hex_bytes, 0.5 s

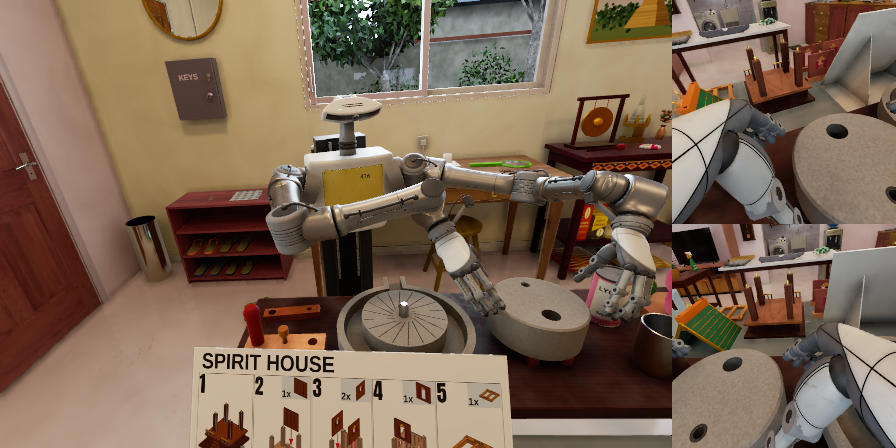R 316 444 594, 62 77 -16, -25 0 -97, 104, tips 9 -10 133, 25 112 135, 7 113 135, -11 113 131. L 515 444 559, -47 88 5, 10 0 100, 104, tips 9 11 133, 25 -112 135, 6 -112 136, -11 -113 132. Base. Camera 570, -3 41 91, 100 7 0

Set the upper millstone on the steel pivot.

7238079F48008008000008008008008008008008008008008008008007B9809A31800800800001800800800800800800800800800800800800800800800
